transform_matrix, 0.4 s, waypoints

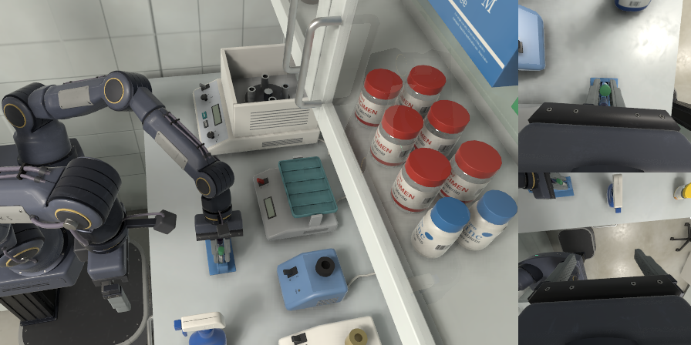R 338 -422 1267, 0 0 -100, 0 -100 0, 110. L 518 -272 950, 0 -41 -91, -100 6 -2, 17. Camera 464 -746 1929, 16 58 -80, 98 -19 6
right matrix: 1.000 0.000 -0.002 0.338 0.000 -1.000 0.001 -0.422 -0.002 -0.001 -1.000 1.267; gripper: 0.110
left matrix: -0.062 -0.998 -0.003 0.518 -0.910 0.058 -0.411 -0.272 0.411 -0.022 -0.912 0.950; gripper: 0.017

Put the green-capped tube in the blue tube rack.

right matrix: 1.000 0.001 -0.001 0.337 0.001 -1.000 -0.001 -0.422 -0.001 0.001 -1.000 1.267
left matrix: -0.062 -0.998 -0.002 0.518 -0.909 0.057 -0.412 -0.272 0.412 -0.023 -0.911 0.950; gripper: 0.028
